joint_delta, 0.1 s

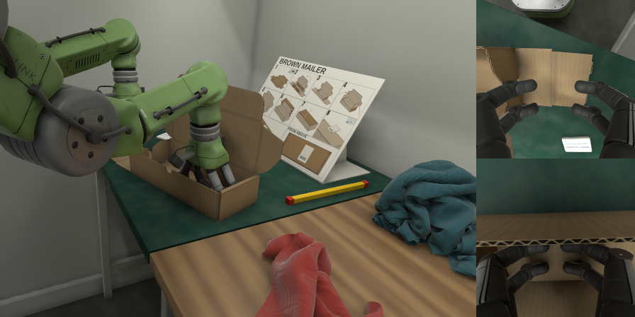R joints -17 -6 37 67 143 110 69, 502 -78 -1, 13 1 -99, -4 100 0, 12, tips 18 -15 126, 18 14 126, -18 17 130, -18 -17 131. L joints 6 -7 45 66 57 -133 -43, 492 209 49, 0 -14 -99, -3 99 -14, 47, tips 19 31 130, 18 -31 131, -18 -31 130, -18 31 131. Torso joints 747. Base. Camera 29 -554 371, 71 60 -38, 67 -74 9

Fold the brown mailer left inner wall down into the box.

R500498487501511476513507t500497504i500504504m500499500r500500500 L509508487498489514480501i500501500m500500500r500501499 B500500500
